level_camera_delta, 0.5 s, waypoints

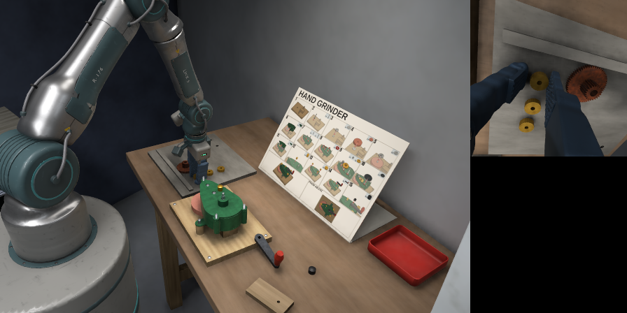R -124 735 1053, -6 99 13, -49 -14 86, 29. Base. Camera 759, 0 54 84, 100 -1 0

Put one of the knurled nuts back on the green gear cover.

R500500499500500500481 B500500500
